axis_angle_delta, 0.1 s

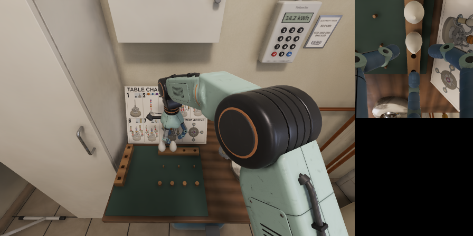R 514 232 128, 0 0 -100, 87 -50 0, 46, tips 0 -31 146, 27 16 146, -27 16 146. Base. Head 0 41. Camera 60 210 636, 75 0 -66, 0 -100 0

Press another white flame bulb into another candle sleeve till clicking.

position: 0.0 -0.1 -0.5; rotation: 0.72 -0.68 0.12 0.1; gripper: 4.6; thumb: 0.0 0.0 0.0; index: -0.1 -0.1 0.0; middle: 0.0 0.0 0.0
base: 0.0 0.0 0.0
